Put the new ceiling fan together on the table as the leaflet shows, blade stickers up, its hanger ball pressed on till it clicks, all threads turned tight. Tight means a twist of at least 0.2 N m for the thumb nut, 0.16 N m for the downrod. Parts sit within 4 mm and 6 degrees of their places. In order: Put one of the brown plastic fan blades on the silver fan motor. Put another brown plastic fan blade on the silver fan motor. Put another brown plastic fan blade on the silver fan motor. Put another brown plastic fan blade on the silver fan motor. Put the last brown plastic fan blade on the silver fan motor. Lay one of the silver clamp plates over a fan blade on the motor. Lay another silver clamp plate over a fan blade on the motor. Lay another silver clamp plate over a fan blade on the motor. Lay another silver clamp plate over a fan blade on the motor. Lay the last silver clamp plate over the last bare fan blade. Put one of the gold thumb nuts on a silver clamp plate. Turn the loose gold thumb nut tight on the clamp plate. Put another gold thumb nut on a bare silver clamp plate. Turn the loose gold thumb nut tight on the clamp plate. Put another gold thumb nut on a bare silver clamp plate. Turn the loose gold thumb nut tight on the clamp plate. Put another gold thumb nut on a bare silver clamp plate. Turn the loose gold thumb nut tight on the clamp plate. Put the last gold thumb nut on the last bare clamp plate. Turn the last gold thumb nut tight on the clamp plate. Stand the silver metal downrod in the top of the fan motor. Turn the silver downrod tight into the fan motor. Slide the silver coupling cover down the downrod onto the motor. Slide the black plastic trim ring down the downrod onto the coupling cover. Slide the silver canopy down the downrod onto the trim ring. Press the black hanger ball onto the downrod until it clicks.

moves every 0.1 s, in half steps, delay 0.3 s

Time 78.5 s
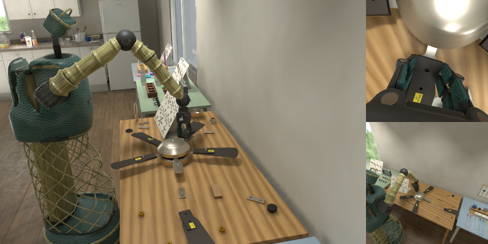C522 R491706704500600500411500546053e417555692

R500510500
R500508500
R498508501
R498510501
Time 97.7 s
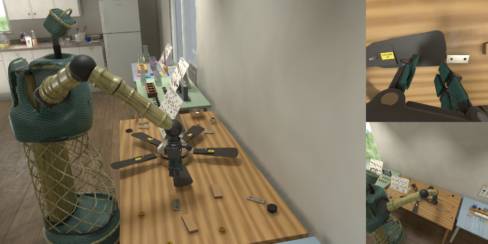C522 R480702588500600500470500405047e389567581

R499514431500584500500
R500520435497578499500
R501538449497564499500
R499552465500546500500e523540499
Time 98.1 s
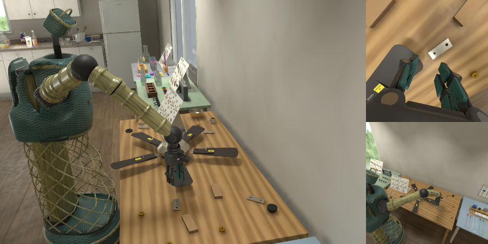C522 R480704572499600500418500442048e390567582

R499548477500528500500e516536497
R500532487499516498500e510522499
R499512496e504508501
Re502502499
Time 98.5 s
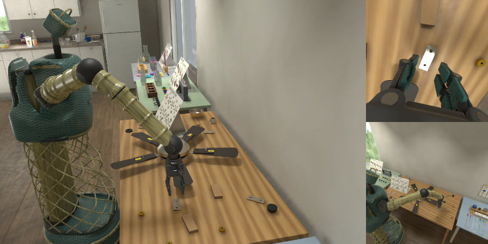C522 R480712561499600500401499487048e395573584

hold
hold
hold
R501510502
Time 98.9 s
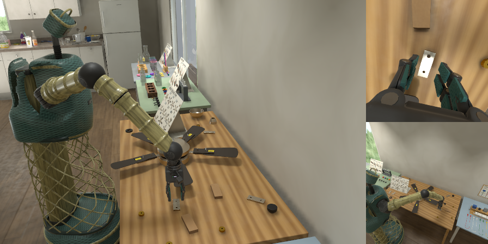C522 R480716559500600500400500494048e396576584

R501522504
R501540502
R501552502
R499546503
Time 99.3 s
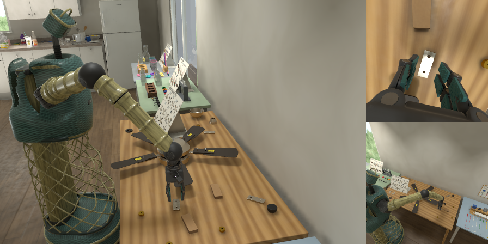C522 R480717559500600500400500494048e397576584

R499530503498500501500
hold
R498502501500500500500
hold
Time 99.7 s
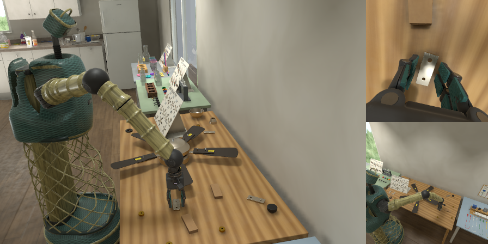C522 R480727559500600500400500494048e400583584

R500500500500500500473
R501498502e496502495
hold
hold
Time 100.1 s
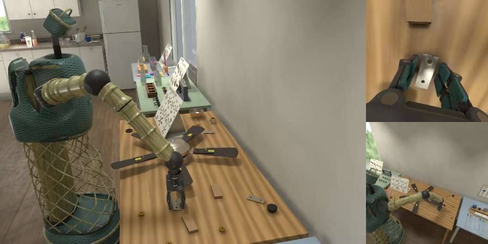C522 R480729559500600500400500494048e401584584

hold
hold
R501484502
R499466503
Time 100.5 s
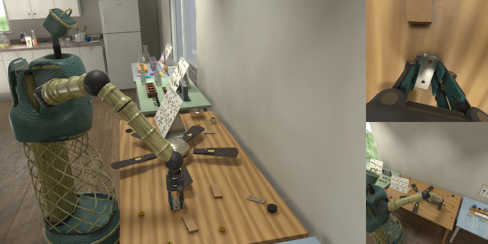C522 R480729559500600500400500494031e400584584

R498436507500498500500
R495412512500492500500
R491400524501482502500e465430501
R485408540501470502500e460432500
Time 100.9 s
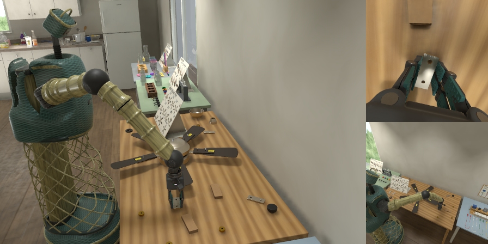C522 R480726559500600500400500494031e399582584

R478438570501448502500e465440503
R467474596501428502500e474456504
R462494611500418500500e480466504
R461498615500416500500e482472504
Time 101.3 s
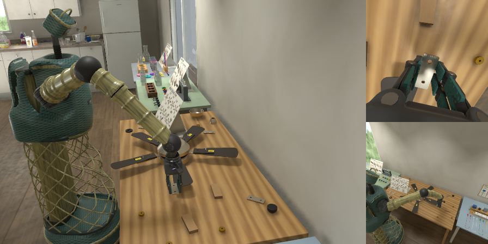C522 R478706564500600500402500481031e392567584

R461496615501414502500e486478502
R460498613501414502500e490484503
R462498613503416501500e495488504
R460500613503416501500e498490507
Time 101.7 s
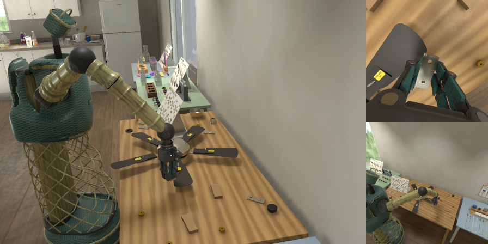C522 R471703586500600499428500430031e387559586

R462500611501418502500e503494510
R464500606501420502500
R468500592503430501500
R475500573502446499500
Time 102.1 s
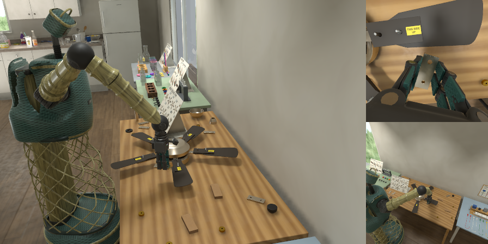C522 R462703610500600500485500401031e387555588

R482500550502464499500
R491498530500478500500
R496498514501490502500e501506496
Re500506492
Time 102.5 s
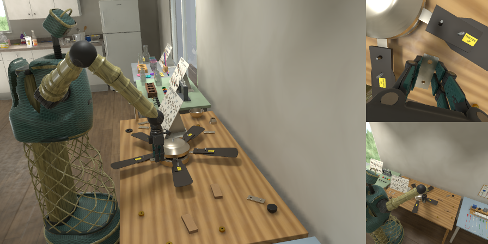C522 R456703630500600500536500407031e389554591

hold
R500500500
hold
hold
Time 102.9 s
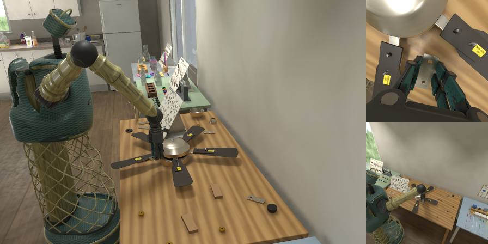C522 R454703634499600500546500411031e389554591

R494500506
R485500517
R473498534499502498500
R461498548e508476531
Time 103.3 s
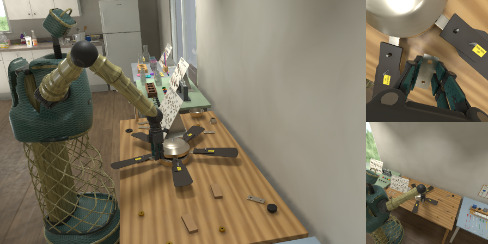C522 R454703634499600500545500411031e389554591

R451498557500502500500
R450500560
R456500554500502500500
R463502543
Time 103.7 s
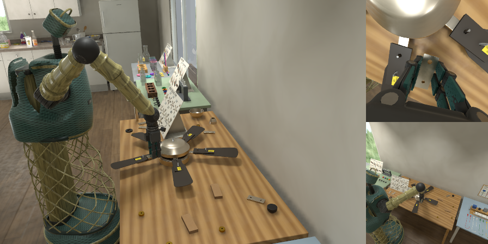C522 R449703640500600500544500410031e391550596

R477504528
R491508511
R499506503
hold
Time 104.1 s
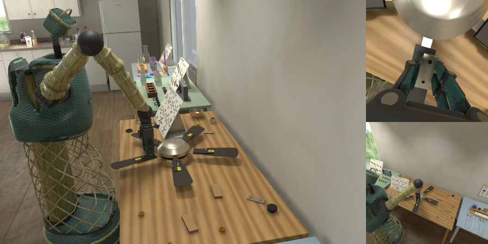C522 R439704652501600500543499410031e394544607

hold
R499500503e498504494
R499504503
R498510501501502502500
